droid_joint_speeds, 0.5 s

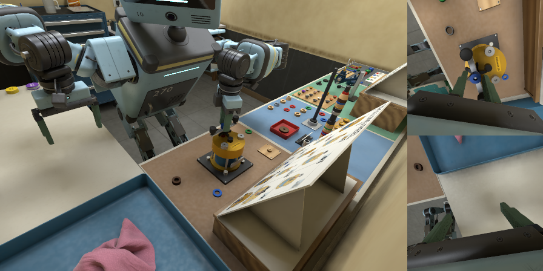R joints 68 128 -22 131 125 -82 20, 295 -439 210, 0 0 -100, 0 -100 0, 110. L joints 135 7 -84 91 -79 97 -35, 467 -36 162, -1 0 -100, 87 -49 -1, 34. Torso joints 288. Base. Camera 862 -513 577, -57 55 -61, 66 75 6

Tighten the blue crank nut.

[0.00, 0.00, 0.00, 0.00, 0.00, 0.00, 0.00, 0.00, 0.11, 0.00, -0.13, 0.00, 0.10, -0.11, 1.99, 0.69, -0.001, 0.000, 0.000, 0.000]
